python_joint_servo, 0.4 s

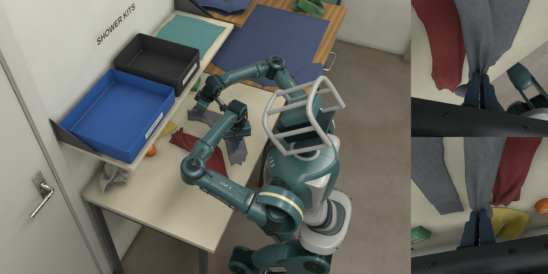R joints 98 46 -86 103 -99 86 -123, 526 -192 904, 35 1 -94, -1 100 1, 4. L joints 99 0 -81 101 -79 98 -133, 310 -84 903, -1 1 -100, -82 -57 0, 4. Torso joints 244. Base. Camera -55 982 2255, 28 -59 -76, -91 -41 -1
right.servo_j([1.713, 0.795, -1.503, 1.796, -1.733, 1.507, -2.148])
right.gripper.move(0.004)
left.servo_j([1.724, -0.003, -1.414, 1.755, -1.374, 1.705, -2.321])
left.gripper.move(0.004)
torso.move(0.244)
base.move(0.000, 0.000, 0.000)

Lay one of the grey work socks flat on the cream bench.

right.servo_j([1.698, 0.962, -1.485, 1.784, -1.715, 1.488, -2.326])
left.servo_j([1.741, -0.230, -1.431, 1.483, -1.401, 1.691, -2.370])
